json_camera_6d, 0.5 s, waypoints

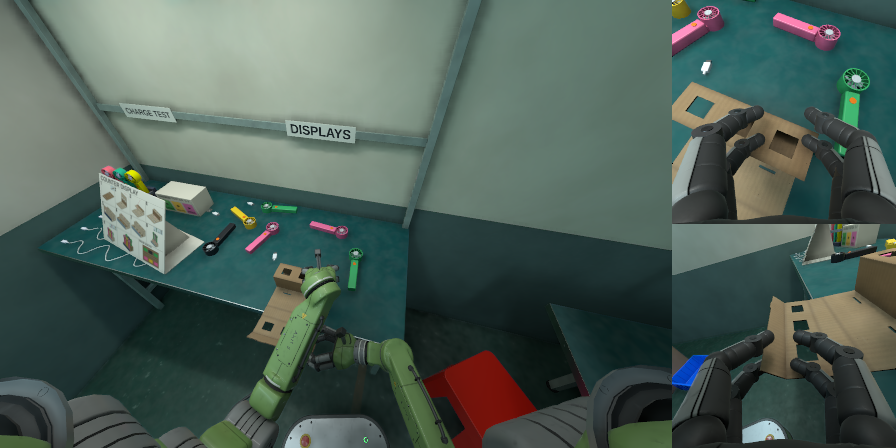R -82 364 674, -93 8 35, 26 -52 81, 20, tips 19 -18 147, 18 18 146, -18 15 145, -18 -22 148. L -54 170 781, -7 5 100, 99 -8 8, 45, tips 18 30 147, 18 -31 147, -18 -31 147, -18 30 147. Base. Camera 767, 0 -71 -70
{"right": {"position": [-0.082, 0.364, 0.674], "rotation": [-0.246, -0.848, -0.470, 0.261, -0.525, 0.810], "gripper": 0.020, "thumb": [0.019, -0.018, 0.147], "index": [0.018, 0.018, 0.146], "middle": [-0.018, 0.015, 0.145], "ring": [-0.018, -0.022, 0.148]}, "left": {"position": [-0.054, 0.170, 0.781], "rotation": [-0.083, -0.996, 0.045, 0.994, -0.079, 0.078], "gripper": 0.045, "thumb": [0.018, 0.030, 0.147], "index": [0.018, -0.031, 0.147], "middle": [-0.018, -0.031, 0.147], "ring": [-0.018, 0.030, 0.147]}, "base": [0.000, 0.000, 0.000]}

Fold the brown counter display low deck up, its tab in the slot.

{"right": {"position": [-0.076, 0.346, 0.689], "rotation": [-0.205, -0.925, -0.320, 0.252, -0.366, 0.896], "gripper": 0.020, "thumb": [0.019, -0.018, 0.147], "index": [0.018, 0.019, 0.147], "middle": [-0.018, 0.023, 0.148], "ring": [-0.018, -0.011, 0.144]}, "left": {"position": [-0.055, 0.185, 0.793], "rotation": [-0.081, -0.995, 0.066, 0.994, -0.076, 0.082], "gripper": 0.045, "thumb": [0.018, 0.030, 0.147], "index": [0.018, -0.030, 0.147], "middle": [-0.018, -0.027, 0.148], "ring": [-0.018, 0.039, 0.149]}, "base": [0.000, 0.000, 0.000]}
